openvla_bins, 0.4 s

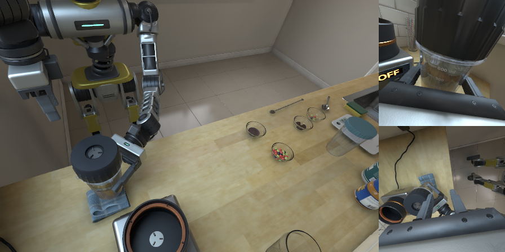R -302 -39 423, -12 67 73, -48 -68 55, 40. L -232 141 513, -48 70 -53, -88 -42 23, 86. Camera 633, 12 -67 -74

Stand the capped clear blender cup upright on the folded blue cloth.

128 128 128 128 128 128 93 122 144 138 129 125 125 177
